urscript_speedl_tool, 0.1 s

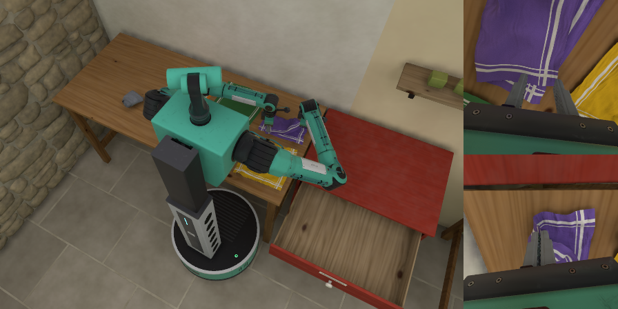R 347 1500 1102, 9 97 24, -32 26 -91, 2. L 152 1551 1124, 0 100 0, -15 0 -99, 42. Base. Camera 2385, -3 85 52, 100 4 0

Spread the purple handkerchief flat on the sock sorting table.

speedl(in_tool([0.000, 0.000, 0.000, 0.00, 0.00, 0.00]), a=5) # right
rq_move(244) # right
speedl(in_tool([0.001, 0.001, 0.065, 0.00, 0.00, 0.00]), a=5) # left
rq_move(158) # left
set_base([0.000, 0.000, 0.00])
